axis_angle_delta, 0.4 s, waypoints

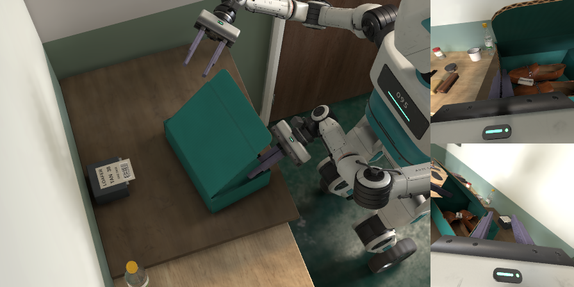R 554 -403 238, 78 61 -12, 62 -72 32, 53. L 539 -75 132, 91 7 -41, 8 -100 2, 2. Base. Camera 940 517 1722, -20 -40 -89, -90 44 0

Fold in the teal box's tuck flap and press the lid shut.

right position: -1.2 2.5 5.8; rotation: -0.78 -0.29 0.56 17.6
left position: 0.0 -0.2 -0.1; rotation: 0.92 0.21 -0.33 0.4; gripper: 0.0
base: 0.0 0.0 0.0
